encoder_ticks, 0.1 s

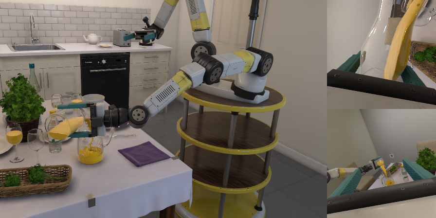R joints 70 4 -11 140 79 90 34, 380 -389 467, 94 32 -7, 31 -94 -11, 110. L joints -4 84 8 40 118 37 -63, 985 -113 245, 78 -63 -5, 4 13 -99, 89. Camera 1508 781 656, -72 -61 -33, -66 75 6
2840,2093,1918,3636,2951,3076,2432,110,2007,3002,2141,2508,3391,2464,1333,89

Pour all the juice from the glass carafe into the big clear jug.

2840,2093,1918,3636,2951,3076,2432,110,2005,2995,2144,2518,3403,2468,1303,78
